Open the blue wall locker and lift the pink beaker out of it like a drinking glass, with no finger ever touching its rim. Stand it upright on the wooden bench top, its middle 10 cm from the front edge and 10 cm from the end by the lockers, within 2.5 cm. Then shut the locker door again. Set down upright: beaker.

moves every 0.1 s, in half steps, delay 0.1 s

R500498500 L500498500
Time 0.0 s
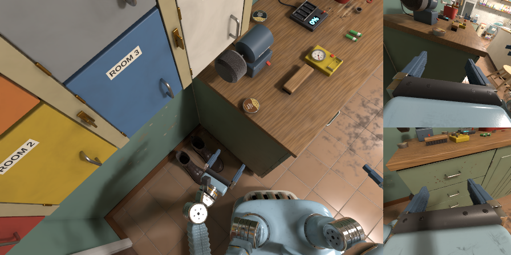C570 R642734296454526585586491550094e666743171 L512726298557515581582496443094e493739175

R500494500 L500494500
R500482500e500484500 L500482500e500484500
R500466500e500466500 L500466500e500466500
R500452500e500454500 L500452500e500454500
R500444500e497452503 L500444500e501452502
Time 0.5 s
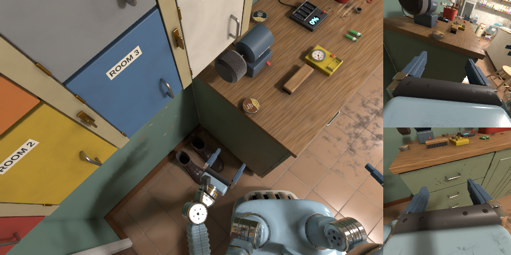C570 R642727296454526585586491550094e666737171 L512719298557515581582496443094e493733175

R500448502e500454502 L500448502e501454502
R500454502e500458500 L500454502e500456502
R500458500e500460500 L502458500e500460500
R500458500e500460500 L500456500e500460500
R500460500e500460500 L500460500e500460500
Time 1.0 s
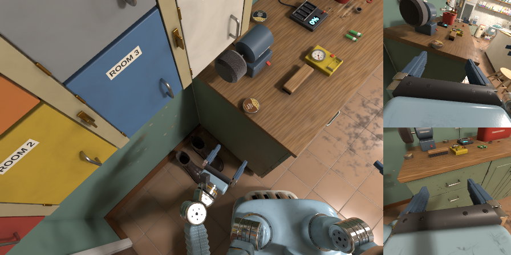C570 R642715296454526585586491550094e665725171 L512707298557515581582496443094e493721175

R500464500e502462499 L500464500e499462498
R500476500e503470497 L500478500e497470497
L500490500
hold
hold
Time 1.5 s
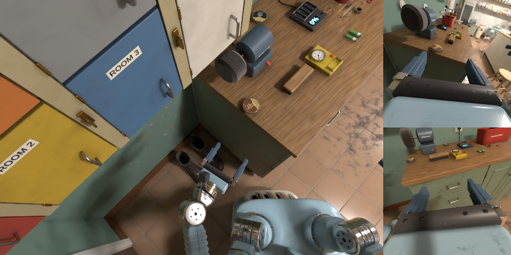C570 R642710296454526585586491550094e666719171 L512702298557515581582496443094e493715174

hold
hold
L496480517509492496460
L493462533520484493460
L490448545529480491460
L485438550532476490464
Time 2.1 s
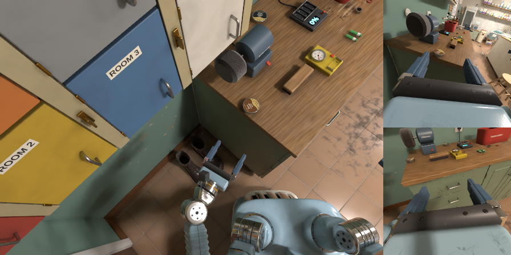C570 R642710296454526585586491550094e666719171 L511697302551505586586498449069e489716176

L483436549530472487500
L485438544528472487500
L484442537526474486500
L482440537524472486500
L480434536520470485500e438510573
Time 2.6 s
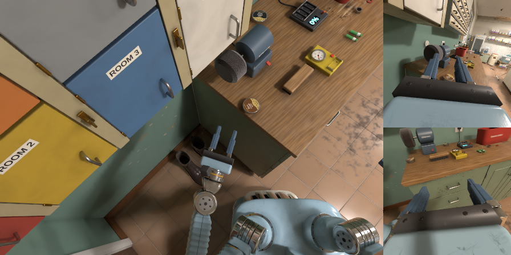C570 R642710296454526585586491550094e666720171 L507681314528477593595498470040e471721188

L476424537519466482500e469484571
L471406534516460479500e514450559
L466392528508454475500e552426548
L465400516500456475500
L468416504491460479500
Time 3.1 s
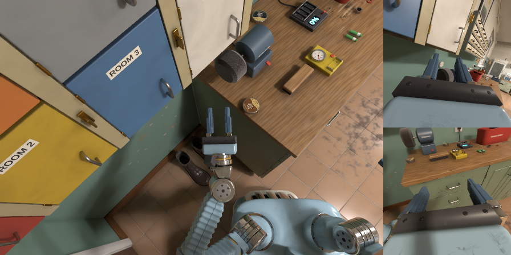C570 R642710296454526585586491550094e666720171 L499659323490465593598482504040e477708202

R500498500 L470430494484464483500
L474438487476468488500
L474442479470470490500
L476446473467472493500
L477450467463472499500
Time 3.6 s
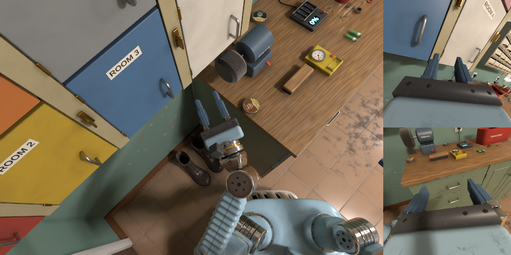C570 R642710297454526585586491550094e666720171 L492642320459487590589475538040e489697212

L478454463460472502500
L480460464462476505500
L482468466467480506500
L485474471476484506500
L489482479484488506500
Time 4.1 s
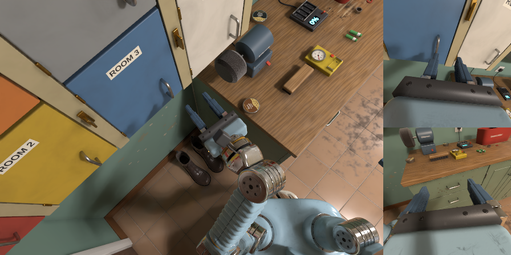C570 R642710297454526585586491550094e666720171 L487632311441514579580495560040e501690229

L492490490491492504500
hold
hold
hold
hold
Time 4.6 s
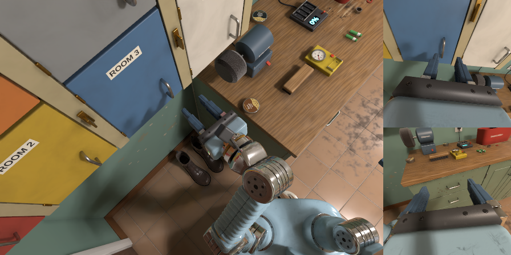C570 R642710297454526585586491550094e666720171 L486630310437518576577500564040e503690232

hold
L499496498
hold
L499496498
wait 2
L487504511
L471512524
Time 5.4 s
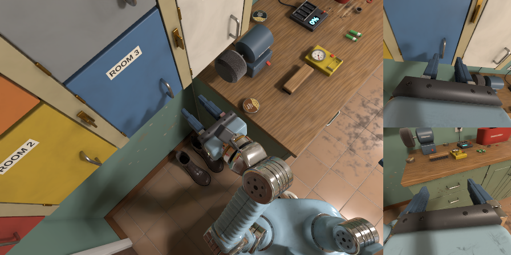C570 R642710297454526585586491550094e666720171 L485630310437518576577500564040e503690232

L454520536
L446524542
L446522542
L453516539
L464510534
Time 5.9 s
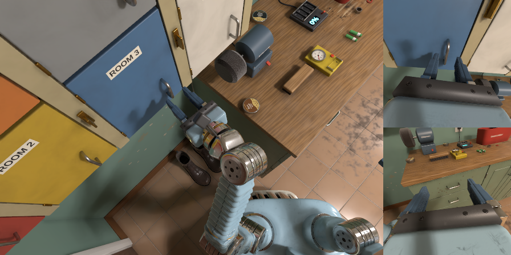C570 R642710297454526585586491550094e666720171 L473636320437518576577500564040e500690231

L477506527
L489500512
L498498501
hold
L500498500500498500500
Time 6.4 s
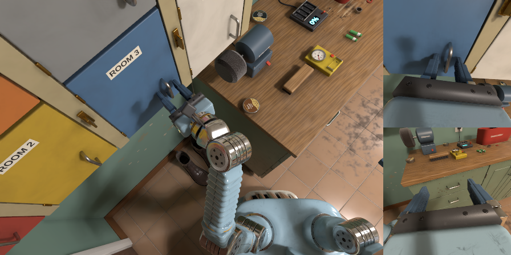C570 R642710297454526585586491550094e666720171 L469638325437518576577500564040e500690232

hold
hold
L499496498500500500467
hold
L500498498
